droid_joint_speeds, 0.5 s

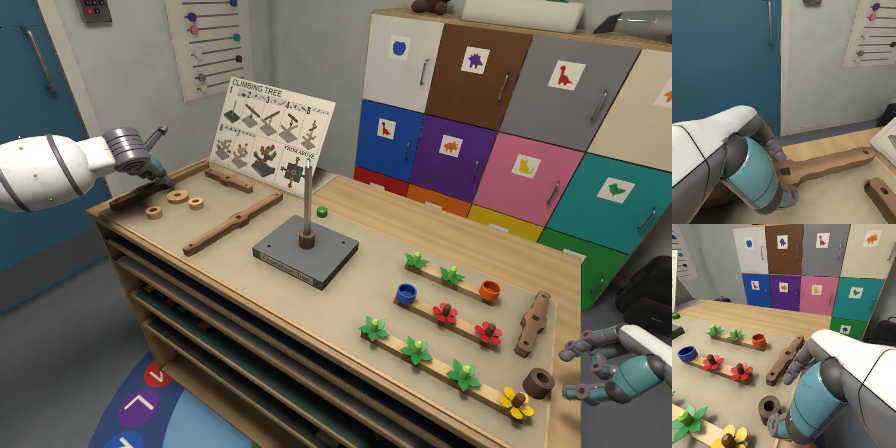R joints 102 84 -63 97 -69 52 -167, 731 -485 84, -3 53 -85, 100 4 -1, 30, tips 22 23 153, 22 93 155, 8 54 93. L joints 100 68 -61 95 35 -83 123, 851 603 34, 53 -3 -85, -6 -100 0, 22, tips 22 -30 154, 22 -88 155, 9 -55 93. Torso joints 271. Base. Camera 277 -255 572, 73 34 -59, 46 -88 7

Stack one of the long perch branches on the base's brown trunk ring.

[0.00, 0.00, 0.00, 0.00, 0.00, 0.00, 0.00, 0.74, 0.000, 0.000, 0.000, 0.000, 0.000, 0.000, 0.000, 0.000, 0.000, 0.00, 0.00, 0.00, 0.00, 0.00, 0.00, 0.00, 0.98, 0.003, -0.043, -0.012, 0.007, 0.042, -0.012, 0.000, 0.001, -0.013, 0.000, 0.000, 0.000, 0.000]
